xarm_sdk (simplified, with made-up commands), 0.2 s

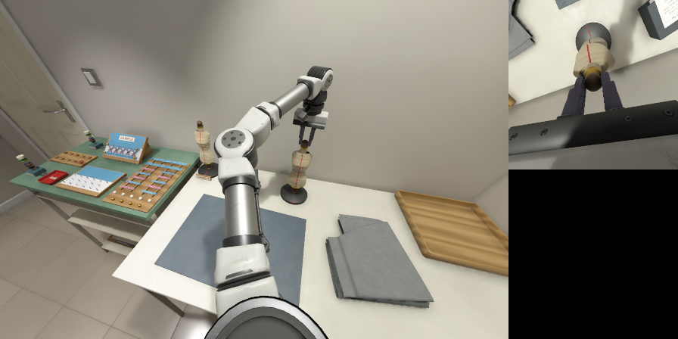R 859 -95 309, 0 0 -100, 25 97 0, 24. Base. Head 9 40. Camera 254 13 657, 75 12 -65, 15 -99 0
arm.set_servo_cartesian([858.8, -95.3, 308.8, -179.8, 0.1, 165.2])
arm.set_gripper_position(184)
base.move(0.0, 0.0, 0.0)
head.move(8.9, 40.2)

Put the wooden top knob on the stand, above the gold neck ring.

arm.set_servo_cartesian([858.8, -95.4, 306.9, -179.8, 0.0, 163.8])
arm.set_gripper_position(300)
base.move(-0.2, 0.2, 0.0)
